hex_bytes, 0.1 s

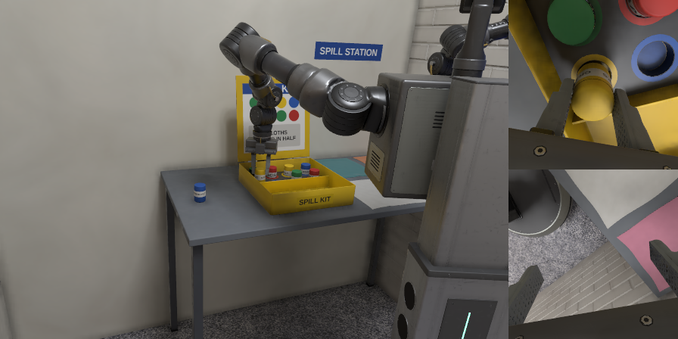R 608 260 1242, 0 100 0, 11 0 99, 110. L 43 462 1312, 0 100 0, 99 0 -16, 39. Base. Camera 1340, 1 33 94, 100 -4 0

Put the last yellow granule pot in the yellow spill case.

8008008008008008000007FB802810800800800ABB800800800
